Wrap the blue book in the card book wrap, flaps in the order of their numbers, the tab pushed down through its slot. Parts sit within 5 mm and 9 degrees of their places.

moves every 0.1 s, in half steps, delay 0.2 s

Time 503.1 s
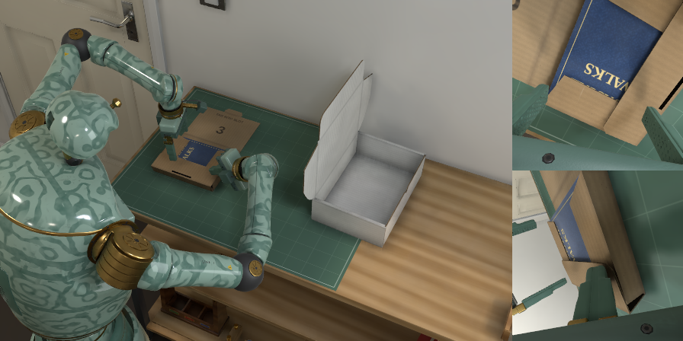C546 R461853589435556552544583465000e485840491 L433850610503600503476504403109e369782643

L477528472498522504500
L490538489499510502500
L499532497
L501520503
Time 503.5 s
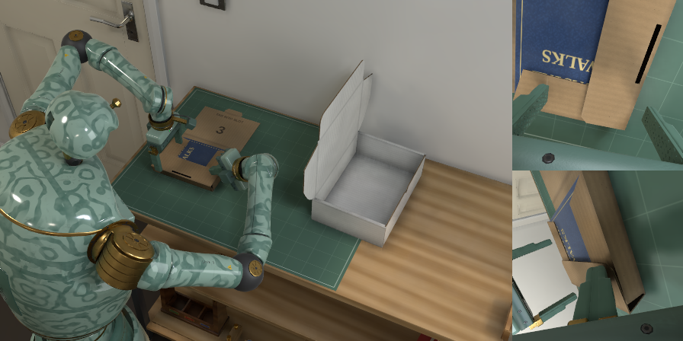C546 R461853589436556552544583465000e485840491 L427854603501600503457503410109e369784643

L502512505
R501508498 L502514505
R501506498 L502516505
R501504498 L502518505
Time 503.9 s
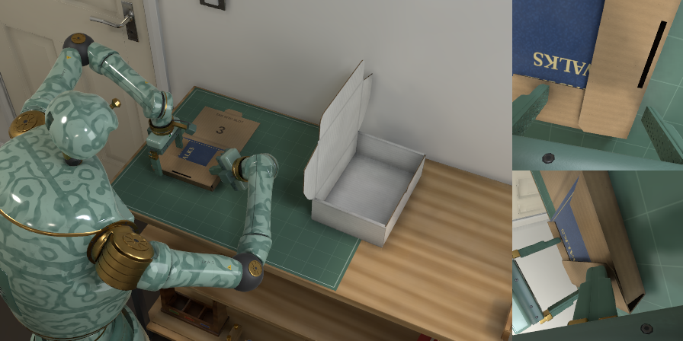C546 R461853589436556552544583466000e485840491 L427858603502600503456504410107e370787643

hold
hold
hold
L501516507494500504476
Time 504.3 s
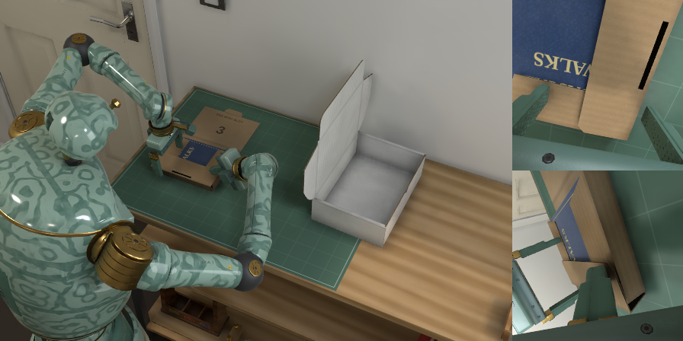C546 R461853589436556552544583465000e485840491 L427858603503600505456506410107e370786643

R502504501 L502516510
R503506503 L501516503492500503500
R502502505
hold
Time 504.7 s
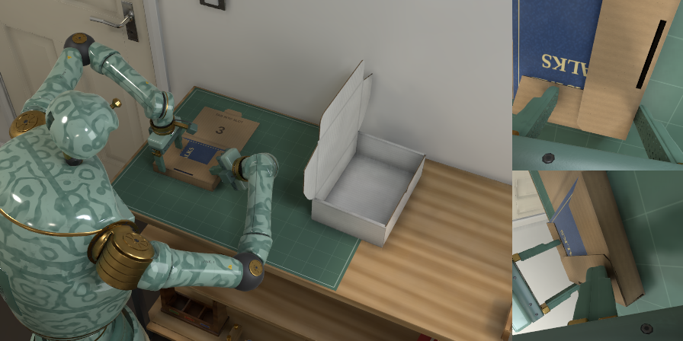C546 R461853589436557552544582465000e485840491 L428858604502600506456506410087e370786643

hold
L499518497492500503506
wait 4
R501508503
R501512503
R501512503
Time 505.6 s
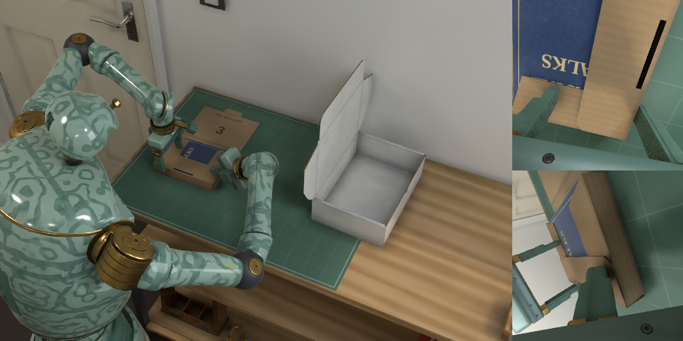C546 R461853589436557551545582464000e485839492 L428858604502600506456506410087e370786643

R501512503
hold
hold
R501512503 L497506497492500503510
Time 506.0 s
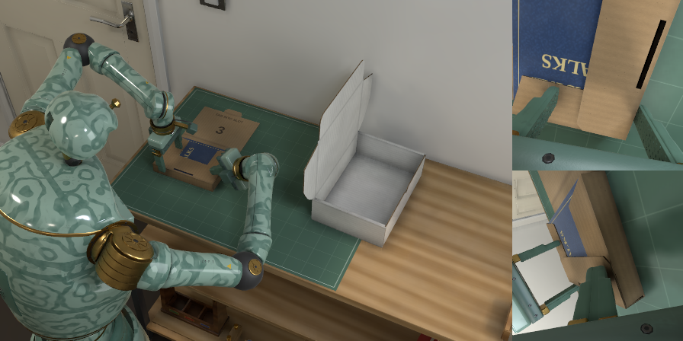C546 R461854589436556552544583465000e485840492 L428858604502600506456506410087e370786643

R501514503 L496492494492500503505
L502472501493496501500
L509456509496490500500
L520462524498480499500
L531478540499470497500
